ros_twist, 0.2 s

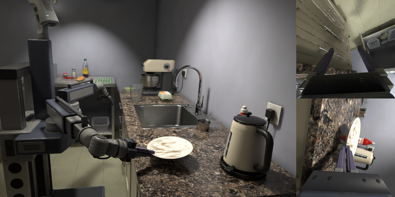R 495 -555 960, 87 34 -36, 33 13 93, 3. L 314 648 850, 28 50 -82, -87 48 0, 80. Camera 328 -1356 1396, 17 96 -24, 98 -17 3

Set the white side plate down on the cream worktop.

right_twist: {linear: {x: 0.005, y: -0.212, z: -0.009}, angular: {x: -0.04, y: 0.06, z: -0.23}}
right_gripper: {position: 0.000}
left_twist: {linear: {x: 0.000, y: 0.000, z: 0.000}, angular: {x: 0.00, y: 0.00, z: 0.00}}
left_gripper: {position: 0.080}
